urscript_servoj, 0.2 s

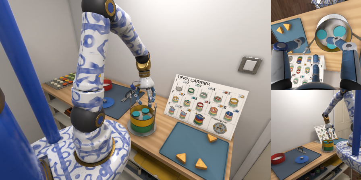R joints -25 14 -7 121 -14 53 -37, 401 57 214, -4 -25 -97, 43 87 -24, 64, tips 0 -40 146, 35 20 146, -35 20 147. Torso joints 580. Base. Camera -42 -384 648, 55 68 -50, 78 -63 0
servoj([-0.4307, 0.2410, -0.1153, 2.1111, -0.2458, 0.9229, -0.6382])
rq_move(140)
set_thumb([0.000, -0.040, 0.146])
set_index([0.035, 0.020, 0.146])
set_middle([-0.035, 0.020, 0.147])
set_torso([0.580])
set_base([0.000, 0.000, 0.0000])

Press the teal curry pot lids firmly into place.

servoj([-0.4141, 0.2962, -0.0856, 2.1548, -0.3203, 0.8352, -0.8220])
rq_move(139)
set_index([0.034, 0.020, 0.147])
set_base([0.000, 0.000, 0.0006])
